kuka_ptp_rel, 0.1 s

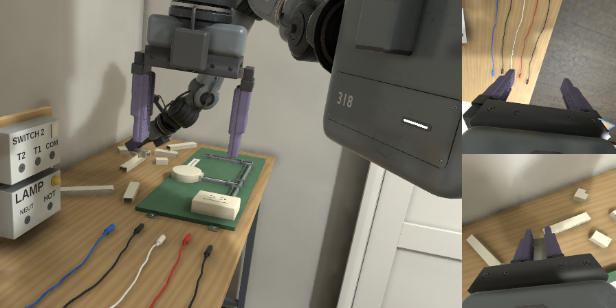R joints -1 107 -73 95 22 -23 -49, 296 -789 88, 57 -53 -63, -68 -73 -1, 25. L joints 128 11 -97 120 -69 31 -91, 319 -21 334, 1 -3 -100, -91 42 -2, 94. Torso joints 577. Base. Camera 420 396 451, -33 -90 -29, -94 31 12

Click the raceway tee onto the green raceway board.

R: PTP_REL {A1 0.54, A2 1.18, A3 -0.87, A4 3.23, A5 -2.09, A6 -4.11, A7 2.85}
R: GRIP(17.2)
